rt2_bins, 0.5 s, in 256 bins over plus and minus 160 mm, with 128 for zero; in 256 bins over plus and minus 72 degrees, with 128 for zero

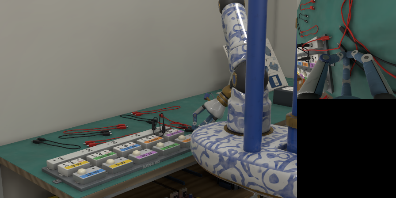R 410 -139 16, 50 45 -74, -54 -50 -67, 0, tips 0 -8 145, 7 3 145, -7 4 145. Base. Camera -800 1243 599, 71 -66 -24, -68 -73 -2

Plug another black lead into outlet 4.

0 127 127 128 128 128 128 255 128 129 131 129 128 131 128 128 131 128 128 128
